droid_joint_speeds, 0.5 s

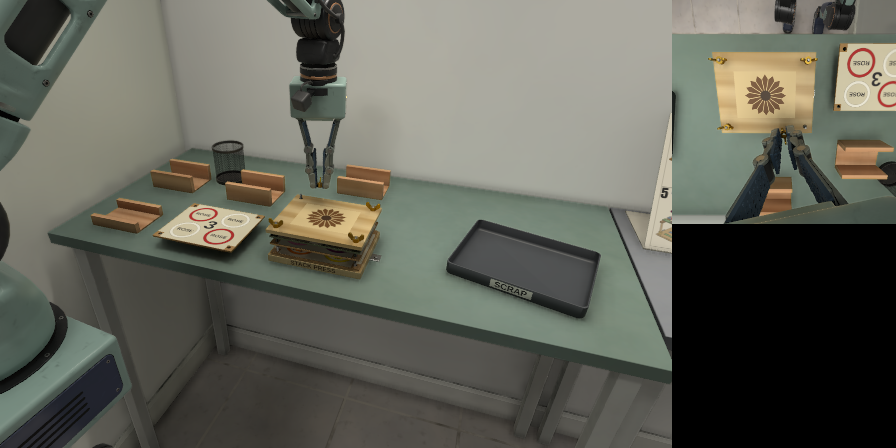R joints 13 38 6 83 -5 59 -28, 590 -92 122, 0 0 -100, -37 93 0, 11. Torso joints 302. Base. Camera -114 -443 478, 79 35 -51, 41 -91 1

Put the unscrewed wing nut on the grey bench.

[0.20, 0.21, -0.18, -0.39, 0.13, 0.18, 0.30, 1.00, 0.000, 0.000, 0.000, 0.000]
